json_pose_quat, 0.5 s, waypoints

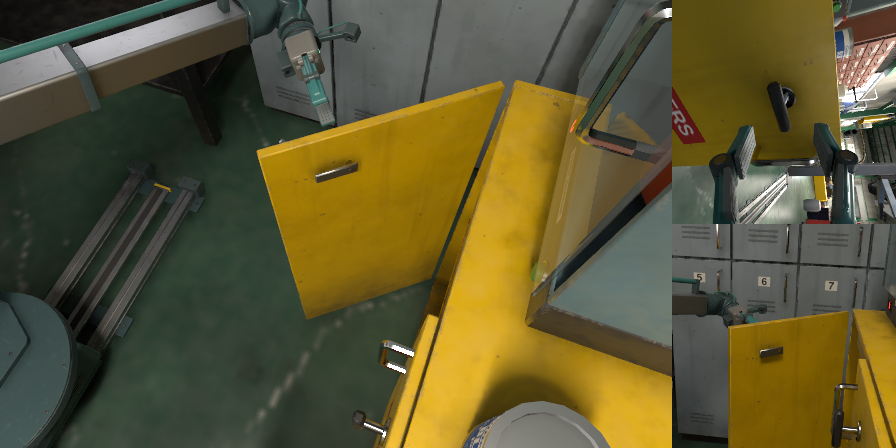R 659 639 778, 62 -76 -17, -4 -25 97, 60. Camera 909 139 1428, -20 42 -89, 93 38 -3
{"arm": {"position": [0.659, 0.639, 0.778], "rotation": [0.584, 0.741, 0.188, 0.272], "gripper": 0.060}}

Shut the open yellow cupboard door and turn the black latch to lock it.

{"arm": {"position": [0.694, 0.611, 0.763], "rotation": [0.663, 0.663, 0.245, 0.247]}}
